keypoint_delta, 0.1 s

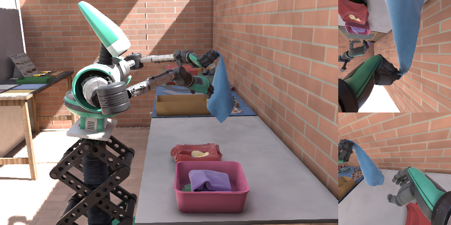R 131 307 1469, 3 64 77, 99 -9 4, 40, tips 15 19 124, 21 75 125, 4 75 125, -12 75 122, -28 77 109. L 234 172 1726, 81 -50 -31, -12 -65 75, 0, tips 17 -44 124, 23 -54 127, 5 -49 125, -12 -47 121, -28 -48 109. Base. Camera 600, -1 27 96, 100 2 0

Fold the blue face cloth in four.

R500500500504501500495501500t500500500m500500499r500500500 L500505499498498498499499498t503464479i496527487m500510494r500499501l500499500 B500500500
